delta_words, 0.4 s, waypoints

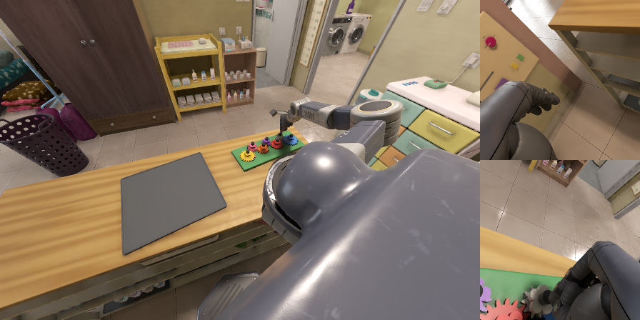R 229 543 702, 0 100 0, -1 0 100, 0, tips 21 44 81, 18 46 124, 6 43 75, -10 40 66, -22 39 60. L -495 546 -197, 0 100 -1, 98 0 -18, 96, tips 15 12 123, 21 -106 124, 4 -106 125, -13 -107 122, -28 -104 102. Base. Head -50 48. Camera 1422, 0 74 67, 100 0 0

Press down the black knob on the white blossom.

R left 1 down 22 near 3 tipaway 0t501501500i500501501m500500500r500500500l500499500 L near 1 B500500500
